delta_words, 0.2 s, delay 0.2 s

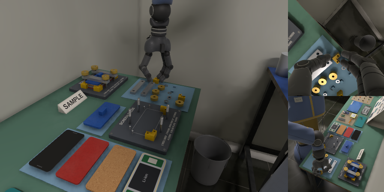R 62 328 744, 0 100 0, 93 0 37, 29, tips 0 -27 176, 15 25 178, -15 25 178. Camera 1157, 2 50 87, 100 -4 0

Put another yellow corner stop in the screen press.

R right 1 near 3 open 1t500500501i500500500m500500500
